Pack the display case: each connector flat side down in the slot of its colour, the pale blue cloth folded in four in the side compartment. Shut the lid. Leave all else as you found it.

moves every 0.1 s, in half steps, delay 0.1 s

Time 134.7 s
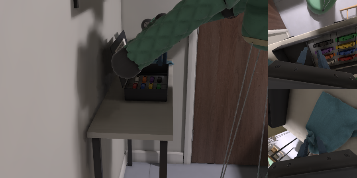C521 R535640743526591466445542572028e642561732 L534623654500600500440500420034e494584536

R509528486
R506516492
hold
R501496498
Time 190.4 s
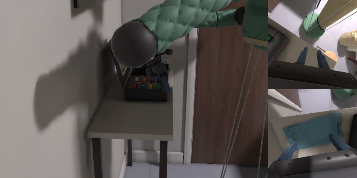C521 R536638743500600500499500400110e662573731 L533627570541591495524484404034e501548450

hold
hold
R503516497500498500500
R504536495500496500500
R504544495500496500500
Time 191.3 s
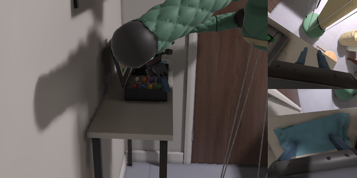C521 R536648742500600499502499400110e662576729 L533627570541591495524484404034e501548450

R503504500502482501500
R506500500500470500500
R506500500500464500500
R504500501500460500500
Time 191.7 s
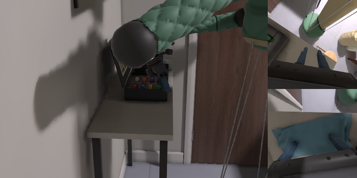C521 R536650742500600500514500401110e661575730 L533627570541591495524484404034e501548450

R503500500500462500500
R503500500500468500500
R504500498500476500500
R504500498500486500500
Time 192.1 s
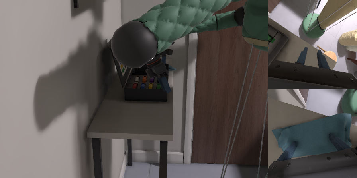C521 R537650742500600500541500409110e661573731 L533627570541591495524484404034e501548450

hold
R503500500
hold
hold
R503500500500492500500
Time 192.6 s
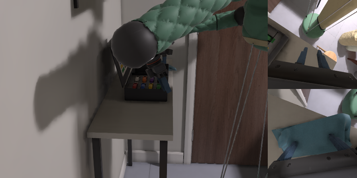C521 R537650742500600500544500410110e662573731 L533627570541591495524484404034e501548450

R503500500500482500500
R504500498500472500500
R504500498500464500500
R506500500500460500500
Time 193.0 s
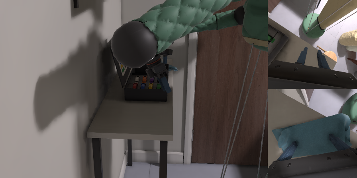C521 R537650742500600500557500418110e661572732 L533627570541591495524484404034e501548450

R506500500500460500500
R506500500499460502500
R504500498499460502500
R506500500500460500500e486488504
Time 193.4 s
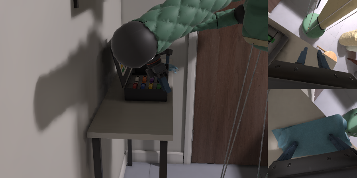C521 R537650742500600500578500437110e662570733 L533627570541591495524484404034e501548450

R506500500500458500500
R506500500500458500500
R504500498500460500500
R504500498500460500500
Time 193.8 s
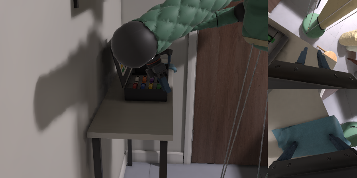C521 R538650742500600500592500462110e662567734 L533627570541591495524484404034e501548450

R504500498500462500500
R504500498500470500500
R504496498500478500500
R504480498500488500500
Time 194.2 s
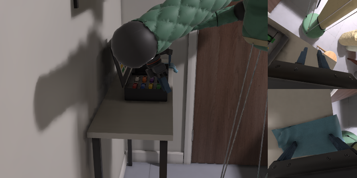C521 R538650742500600500599500484110e662566735 L533627570541591495524484404034e501548450

R504458498499494502500
R518440497501498508500
R538440498501500514474
R555458497502500525500e587486518
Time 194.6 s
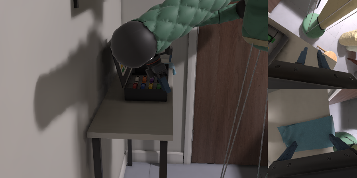C521 R540642741497600501599503488110e665563737 L533627570542591495524484404034e501548450

R558478496501500533460
R565492494503500537470
R566494493503500537483
R566496493503500537500
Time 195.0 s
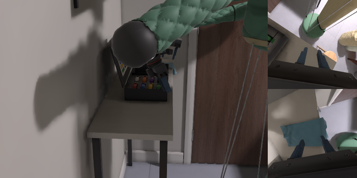C521 R550637740478597503597523489055e687561740 L533627570541591495524484404034e501548450

R565494494503500537500
R565496494502500538500
R559498495503500539500
R550512493503500539500
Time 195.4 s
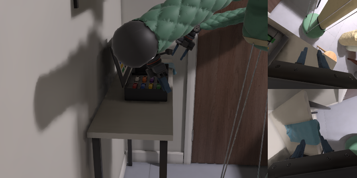C521 R563637739453588506588547490050e712559737 L533627570541591495524484404034e501548450

R542526493503500537500
R529538496503500537500
R520542498503500534500
R514536496502500528500
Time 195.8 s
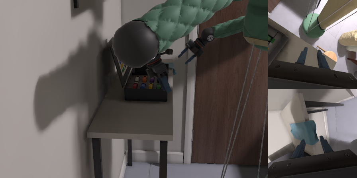C521 R572642738429570508570571491050e729559732 L533627570541591495524484404034e501548450

R507522498502500520500
R505512497
R503504497502500504500
hold
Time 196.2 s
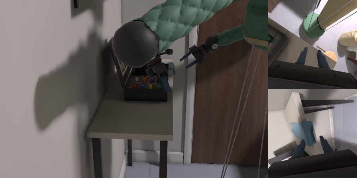C521 R574647738422562509561579492050e733565727 L533627570541591495524484404034e501548450

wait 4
R501498498
hold
hold
R498500499501500508504
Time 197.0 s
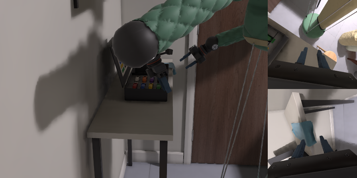C521 R574647738422562509561579493050e734565726 L533627570541591495524484404034e501548450

R494504498501500517512
R491508498502500525500
R490508499503500531518
R490512499503500537500
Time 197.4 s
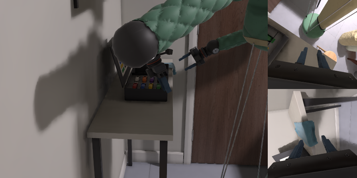C521 R572649738414551510550586494070e735571722 L533627570541591495524484404034e501548450

R489512501505500538505
R490512499505502538500
R492508501505502538500
R492506501503500534500
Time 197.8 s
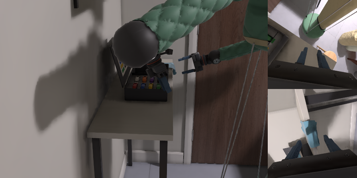C521 R570651738405530511530595496076e736586709 L533627570541591495524484404034e501548450

R489504501503500531500
R483502501502500523500
R480504499503502513500
R472498502500502506500
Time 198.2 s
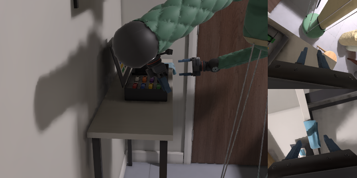C521 R567653738401508511508600499076e733597700 L533627570541591495524484404034e501548450

R469500500
R465494505
R466494503
R469494506
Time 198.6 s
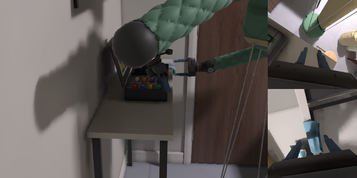C521 R560653739401507512507600499076e727600700 L533627570541591495524484404034e501548450

R475496502
R483494501
R493496499
hold
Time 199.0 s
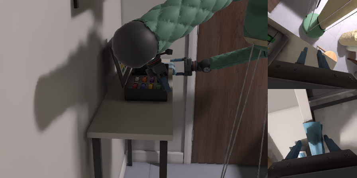C521 R555652740401507512507600499076e722601701 L533627570541591495524484404034e501548450

hold
hold
R503490500502498501500
R506484500
R508482499
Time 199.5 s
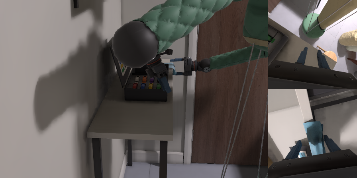C521 R555652740401507511507600499076e722601701 L533627570541591495524484404034e501548450

R513484497
R517484499
R520486498500500500486
R517488499
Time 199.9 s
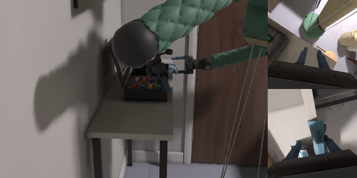C521 R557649739401507511507600499076e725600701 L533627570541591495524484404034e501548450

R514494499500500500470
R511496499
R511496499500500500484
R508494499
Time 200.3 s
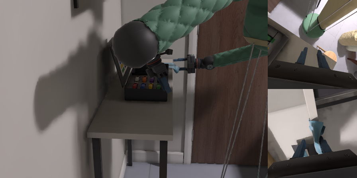C521 R559648739401507511507600499036e727598701 L533627570541591495524484404034e501548450

R507496498
R504496498
R503496500
hold
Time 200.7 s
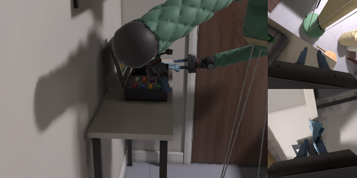C521 R560648739401507511507600499029e728598701 L533627570541591495524484404034e501548450

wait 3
R501500498500500500492
R498502499500502500480
R496504499
R493506499500500500478
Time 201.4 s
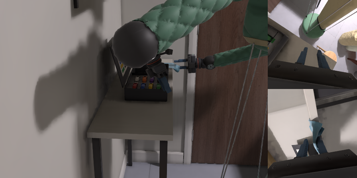C521 R560648739401507512507600499022e728598701 L533627570541591495524484404034e501548450

hold
R500502500
hold
hold
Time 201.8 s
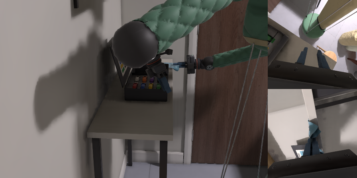C521 R559649739401507512507600499003e727599701 L533627570541591495524484404034e501548450

hold
R503494500
R500482500500500494500
R496466499499500486500
R492450501498500477500
